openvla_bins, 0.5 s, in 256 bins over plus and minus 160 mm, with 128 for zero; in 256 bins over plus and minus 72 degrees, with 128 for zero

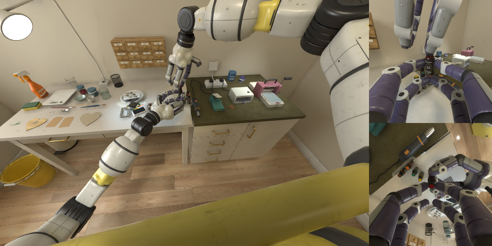R -50 -259 800, -22 56 80, -48 65 -59, 17, tips 30 -18 235, 29 25 236, -29 18 235, -29 -17 235. L -30 -180 849, 59 -59 55, 81 43 -40, 20, tips 29 21 234, 29 -25 234, -29 -10 233, -29 9 233. Camera 632, 0 -68 -73

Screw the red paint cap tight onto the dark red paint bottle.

128 128 128 128 128 128 17 128 129 127 128 124 126 128 120 126 128 136 126 128 128 128 128 128 128 6 128 129 129 128 128 128 128 128 128 128 128 128
